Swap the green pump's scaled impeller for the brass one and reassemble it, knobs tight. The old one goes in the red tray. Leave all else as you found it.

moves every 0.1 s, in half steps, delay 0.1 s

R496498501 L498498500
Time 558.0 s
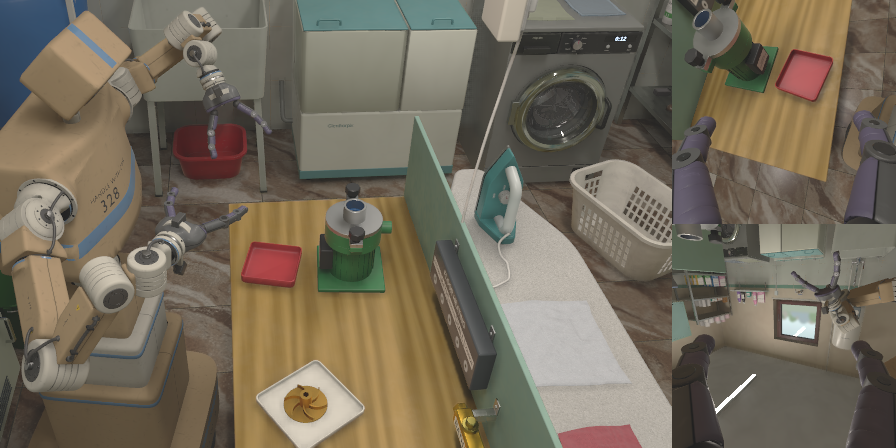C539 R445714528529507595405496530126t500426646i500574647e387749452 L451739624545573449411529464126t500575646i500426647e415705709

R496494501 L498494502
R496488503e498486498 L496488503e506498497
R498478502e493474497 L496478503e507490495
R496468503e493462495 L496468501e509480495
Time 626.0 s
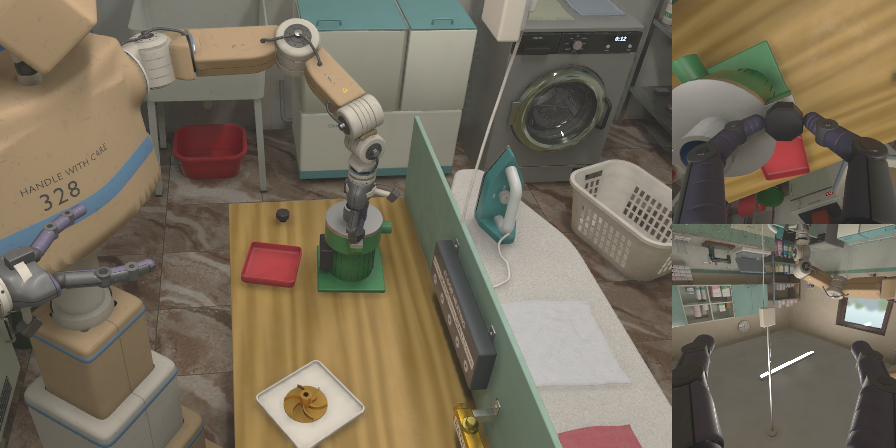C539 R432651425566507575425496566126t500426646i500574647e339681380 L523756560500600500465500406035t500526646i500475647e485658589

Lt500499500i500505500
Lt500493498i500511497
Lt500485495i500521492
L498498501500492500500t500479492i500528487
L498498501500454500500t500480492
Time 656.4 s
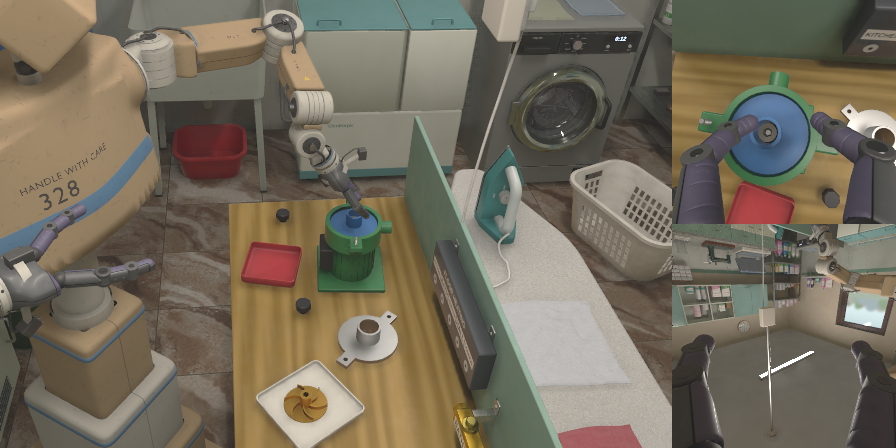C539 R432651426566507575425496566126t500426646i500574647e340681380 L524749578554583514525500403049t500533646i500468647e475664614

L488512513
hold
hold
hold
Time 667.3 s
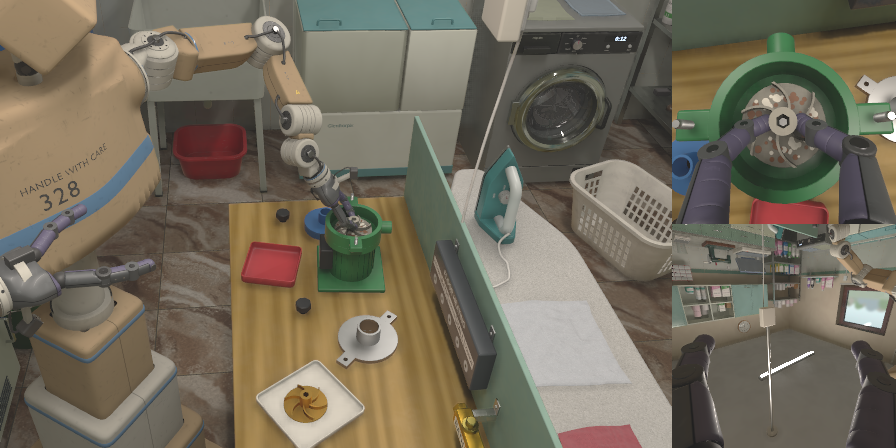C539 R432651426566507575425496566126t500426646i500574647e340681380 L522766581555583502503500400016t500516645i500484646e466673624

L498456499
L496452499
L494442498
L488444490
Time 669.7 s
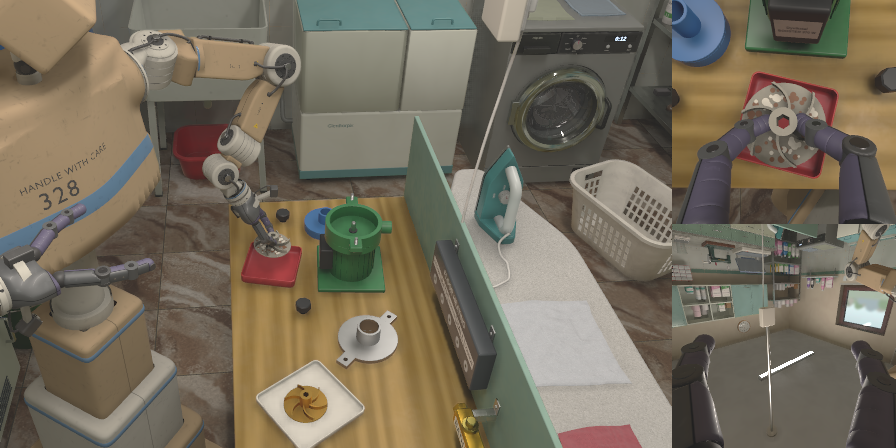C539 R432651426566507575425496566126t500426646i500574647e340681380 L473781581547588509516501401015t500516645i500484646e473680613

L496522505e485522508
L496526505e487526503
L495526503498500499500e490524499
L496514501
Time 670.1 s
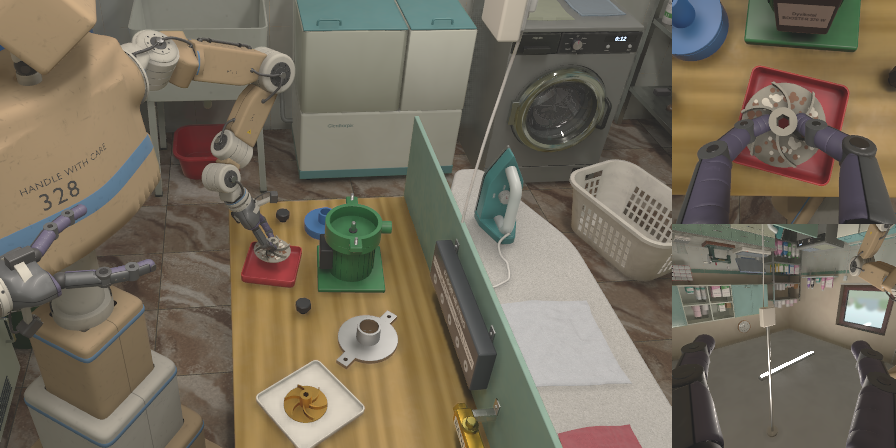C539 R432652425566507575425496566126t500426646i500574647e340681380 L473787583547588509517501401015t500516645i500484646e469685615

hold
hold
L498498499
L497510497
L496522493e490524499
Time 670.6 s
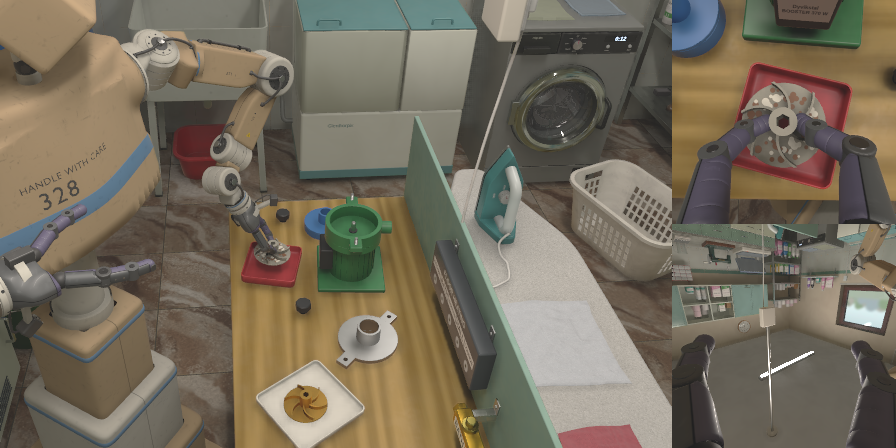C539 R432652425566507575425496566126t500426646i500574647e340681380 L473789582547588509517501401015t500516645i500484646e469687615

L496528493e483530501
L496530499e485526502
L498526501498500499500e488522499
L498522501t500476488i500537478
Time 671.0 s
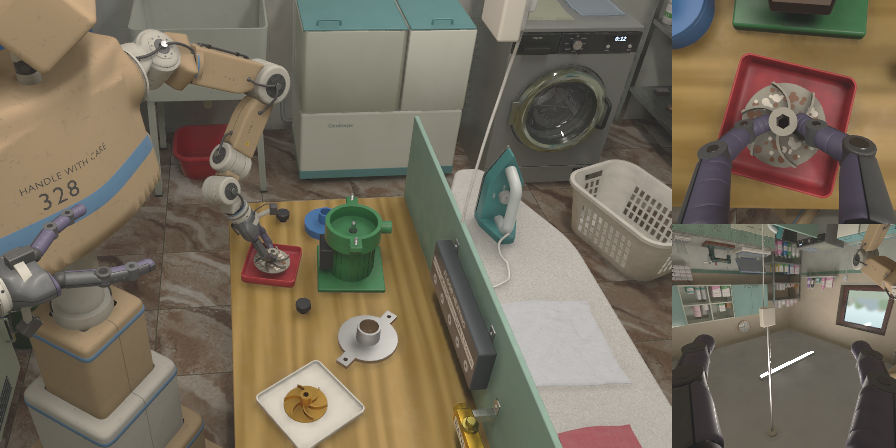C539 R432651426566507575425496566126t500426646i500574647e340681380 L473795581547588509517501401015t500516645i500484646e466693614

L498512501t500491497i500514495
Lt500501500i500499500
Lt500503500i500497500
Lt500504500i500496500
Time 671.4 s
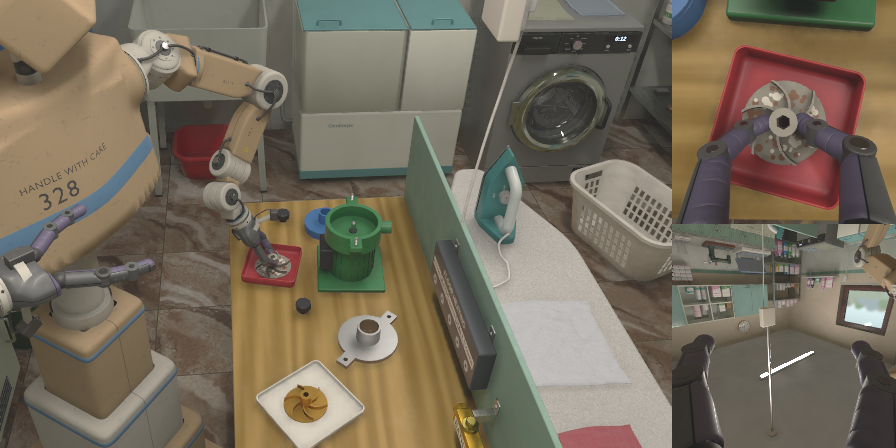C539 R432652425566507575425496566126t500426646i500574647e340681380 L473799581548588508517500401018t500517646i500482646e465695614

L498498501t500509500i500492500
hold
Lt500505500i500495500
hold
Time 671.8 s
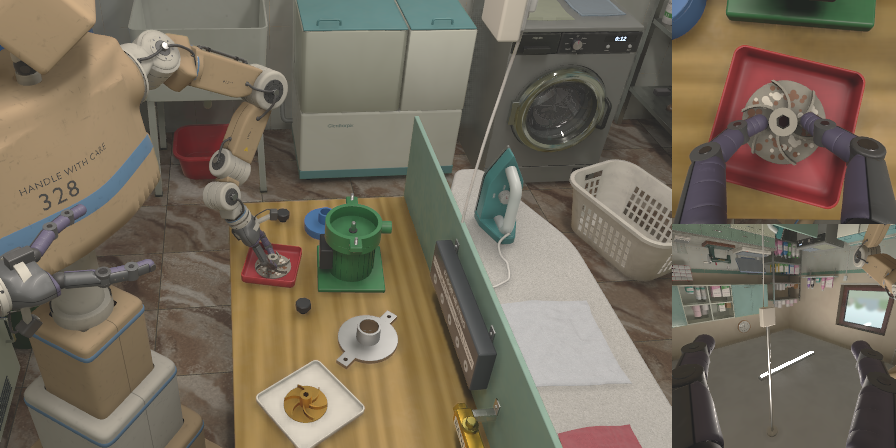C539 R432652425566507575425496566126t500426646i500574647e340681380 L473798581548588508517500401033t500525646i500475647e465695614

hold
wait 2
L498474501
L499448496
L504436472500504500500
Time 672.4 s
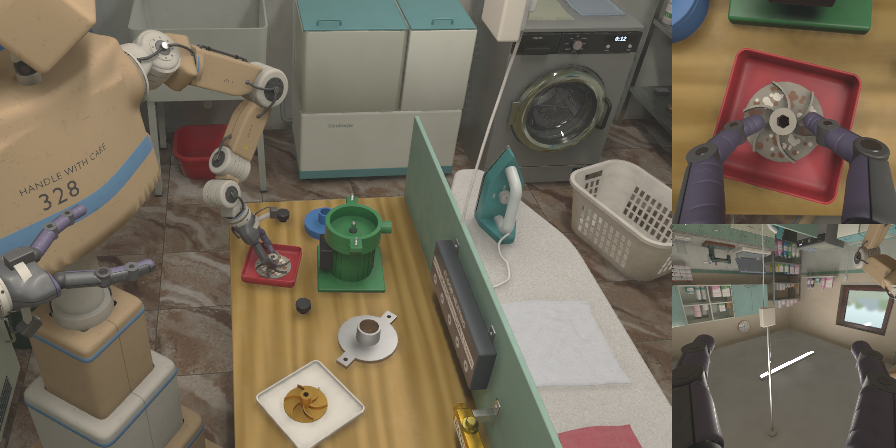C539 R432652425566507575425496566126t500426646i500574647e340681380 L473795581547588508517500401037t500527646i500474647e466694614

L509440446501508498500
L511452439501508498500
L509470444501508498500
L510482451501508498500e454556508
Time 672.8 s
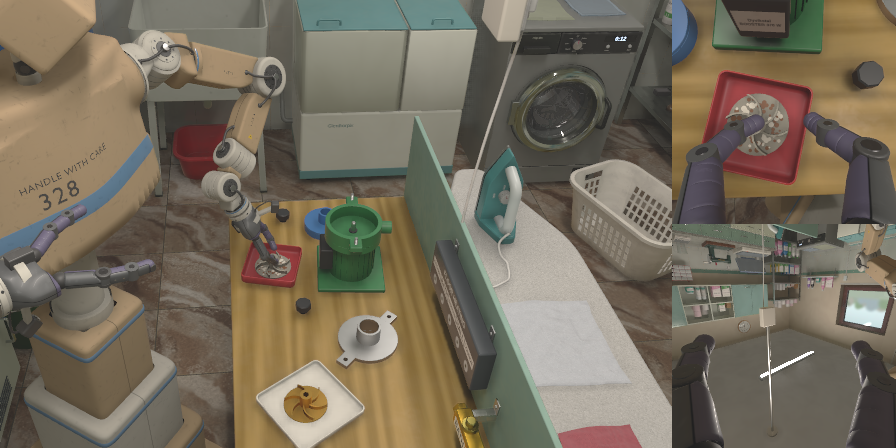C539 R432652425566507575425496566126t500426646i500574647e340681380 L475784570548587506512500401037t500527646i500473647e464692618

L512484449501506498500e441572502
L517480440499508498500e429586486
L521480425499510496500e434590463
L525480411502512494500e447586444
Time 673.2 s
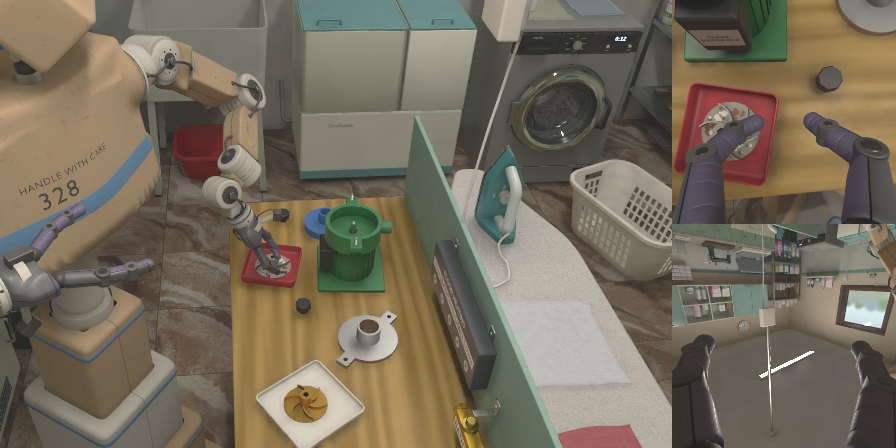C539 R432651426566507575425496566126t500426646i500574647e340681380 L478781558549587502506499400037t500527646i500473647e452705618

L523480403502514494500e475566428
L524482399499514496500e504546418
L526484393497516495500e525528411
L526488395497516495500e540514411
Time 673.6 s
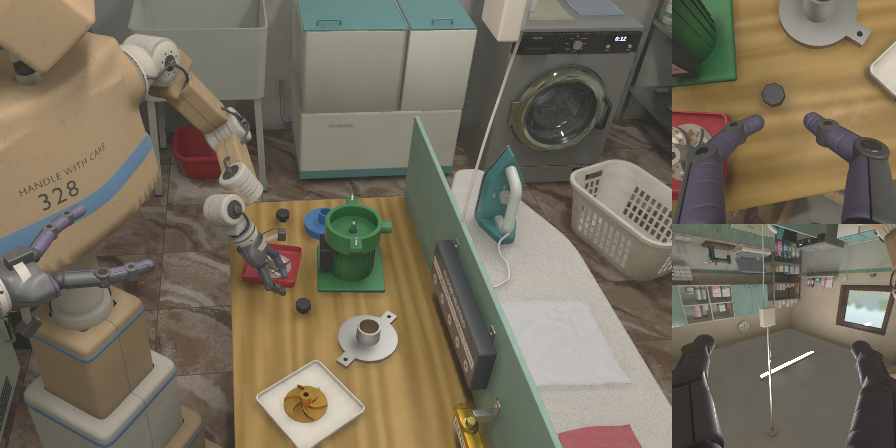C539 R432652425566507575425496566126t500426646i500574647e340681380 L483779538552586499496500400037t500527646i500473647e445721604

L524492394499516496500e546506411
L523496398499516496500e547492416
L523498398497516495500
L524500401497516495500
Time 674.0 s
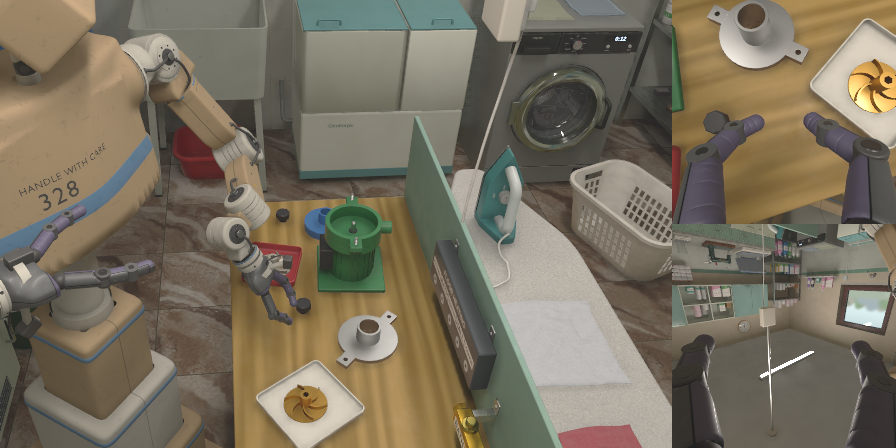C539 R432652425566507575425496566126t500426646i500574647e340681380 L488778514554584492485501401037t500527646i500473647e454722585

L524504401499516498500
L521510402498514499500
L520514402497514497500
L519520412497512497500
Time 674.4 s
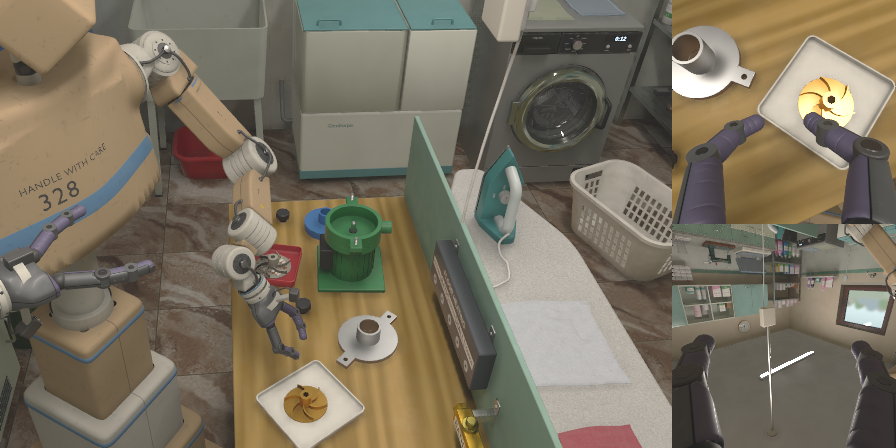C539 R432652425566507575425496566126t500426646i500574647e340681380 L493780492555583486474501403037t500527646i500473647e462716566

L516524428498510499500e507464417
L512528449498508499500e501470432
L508526473
L501520490498504499500
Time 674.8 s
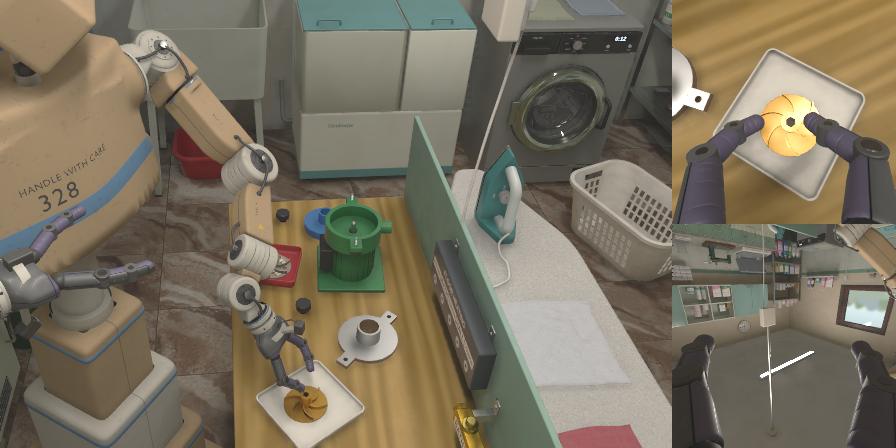C539 R432652425566507575425496566126t500426646i500574647e340681380 L497786478555581482468501405037t500527646i500473647e464709549

hold
hold
L499498504
hold
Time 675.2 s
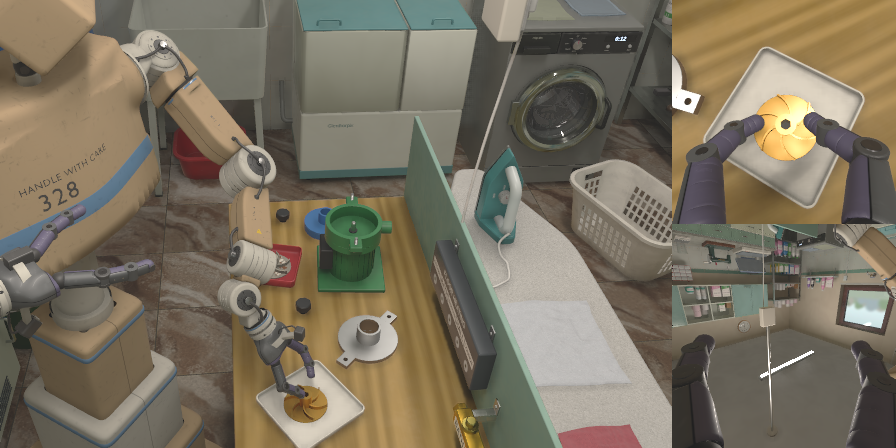C539 R432651425566507575425496566126t500426646i500574647e340681380 L497788477555581481467500406037t500527646i500473647e463708547

L498510501
L496534499
L498546499e474502466
L500538500e476500466
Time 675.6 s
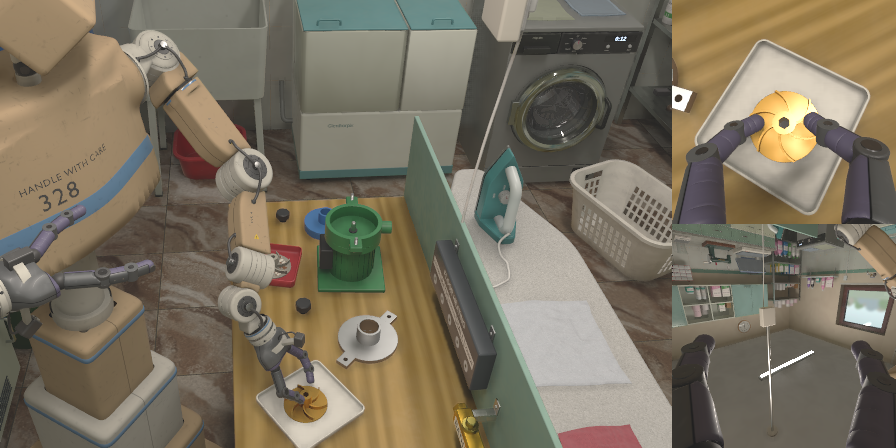C539 R432652425566507575425496566126t500426646i500574647e340681380 L497793476555581481467500406037t500527646i500473647e461709545

L499524502
L499510504
hold
hold
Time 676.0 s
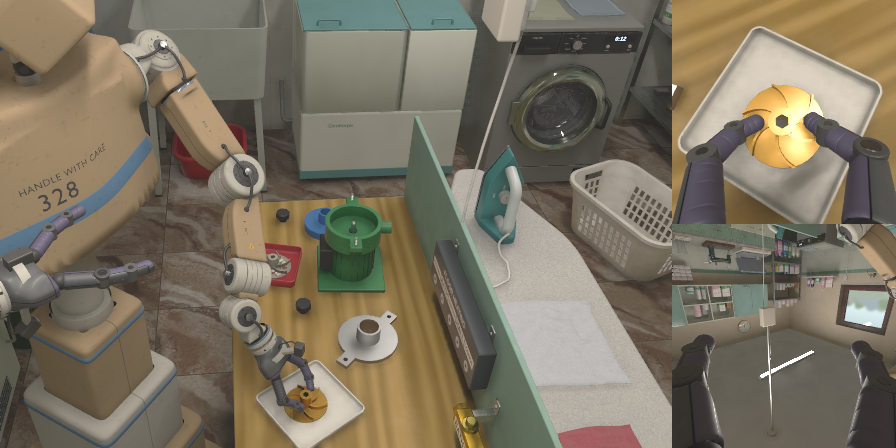C539 R432652425566507575425496566126t500426646i500574647e340681380 L497798476555581481467500406037t500527646i500473647e458709541

Lt500489500i500512500
L497498503
Lt500489500i500512500
Lt500498499i500505498
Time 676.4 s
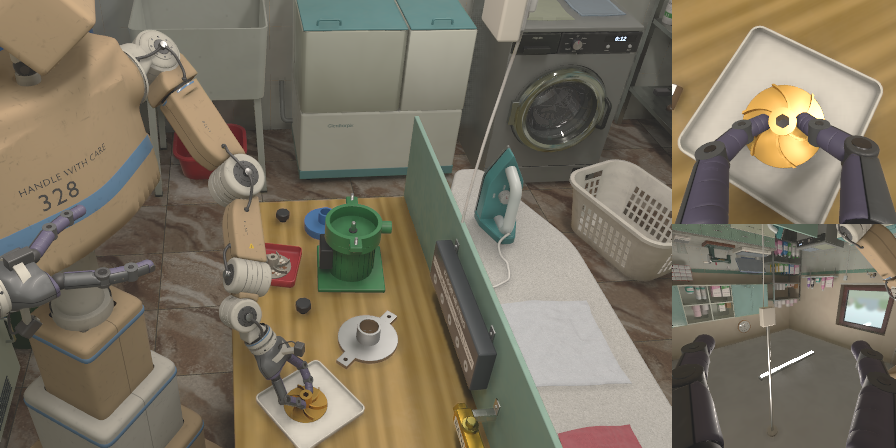C539 R432652425566507575425496566126t500426646i500574647e340681380 L497798476555581481467500406020t500518646i500481647e458709541

Lt500486493i500523489
Lt500475486i500539476
Lt500469482i500544470
hold
Lt500469482i500544470
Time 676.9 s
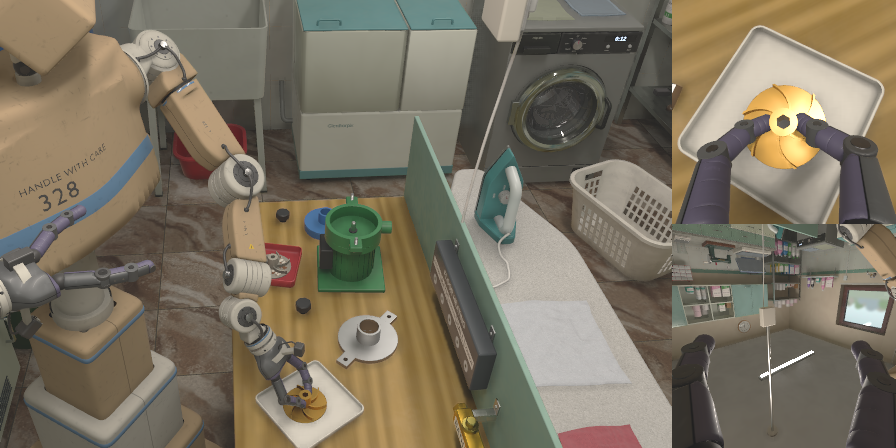C539 R432652425566507575425496566126t500426646i500574647e340681380 L497799476555581481467500406016t500516645i500484646e458709541

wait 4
L501494504
hold
hold
L499494504
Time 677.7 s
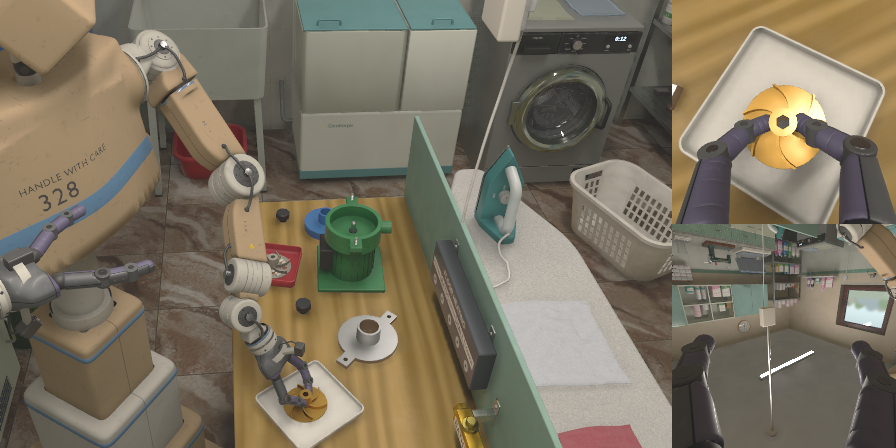C539 R432652425566507575425496566126t500426646i500574647e340681380 L497798477555581481467500406016t500516645i500484646e458709541

hold
hold
Le502488486
L497496503e503478474
Le502474470
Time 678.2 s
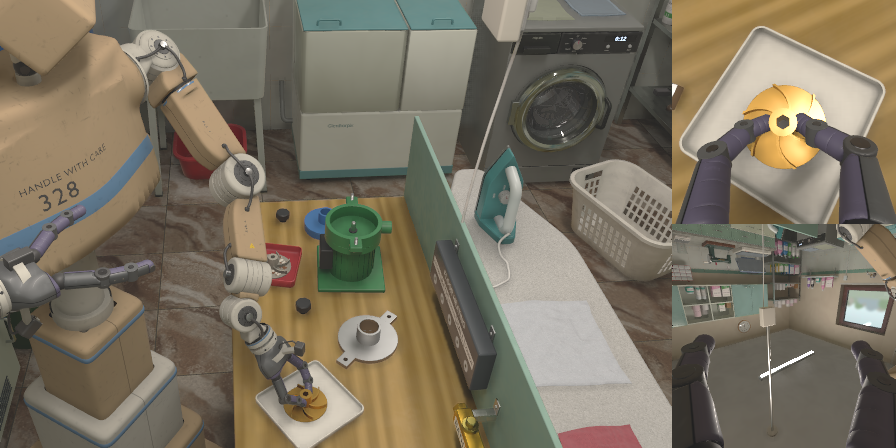C539 R432652425566507575425496566126t500426646i500574647e340681380 L497798477555581481467500406016t500516645i500484646e459709540

Le499474468
L499494504e495476467
L499486504e499474473
L499468504
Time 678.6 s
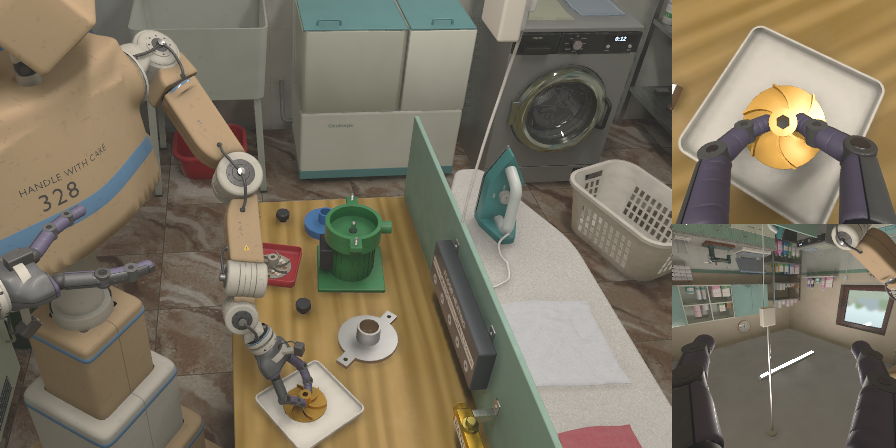C539 R432652425566507575425496566126t500426646i500574647e340681380 L497798477555581481467500406015t500516645i500484646e459703535

L499448510500498500500
L497430524500496500500
L496418543500494500500
L497416563500492500500
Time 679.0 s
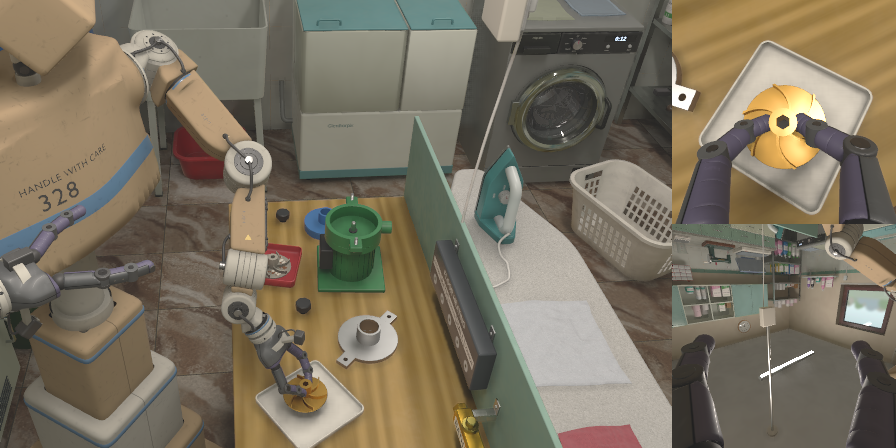C539 R432652425566507575425496566126t500426646i500574647e340681380 L497789478555581481468500405015t500516645i500484646e466697537

L499422579500492500500
L504428590500490500500e543470562
L506436595502490501500e536470558
L509440600502490501500e533464559
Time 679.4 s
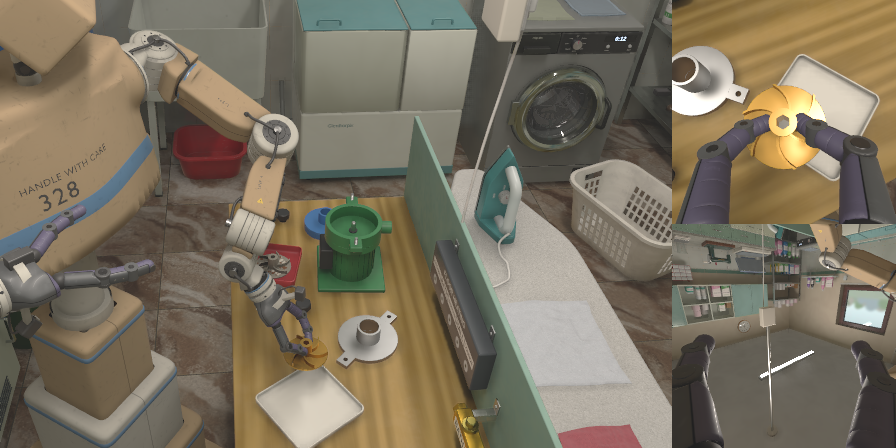C539 R432652425566507575425496566126t500426646i500574647e340681380 L496774493556581484473499404015t500516645i500484646e477689550

L511444601500488500500e530448550
L514448604502488501500e529432546
L516452604502488501500e523434552
L518456607502488501500e517450571
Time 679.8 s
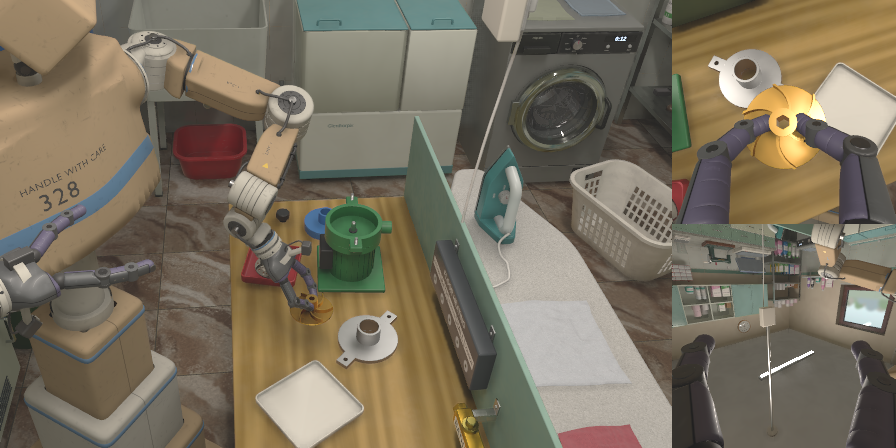C539 R432652425566507575425496566126t500426646i500574647e340681380 L499763514557581488480499402015t500516645i500484646e484679562

L521458610502488501500
L524462607502488501500
L526466605501488498500
L530468606501488498500
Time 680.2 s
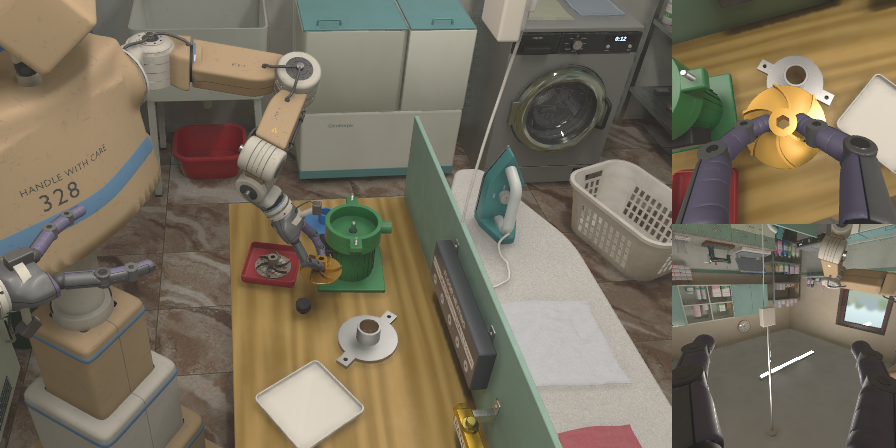C539 R432652425566507575425496566126t500426646i500574647e340681380 L503755536557582493488500401015t500516645i500484646e486670580

L533472603500490500500
L535478603500490500500
L538484602500490500500
L542490601500492500500
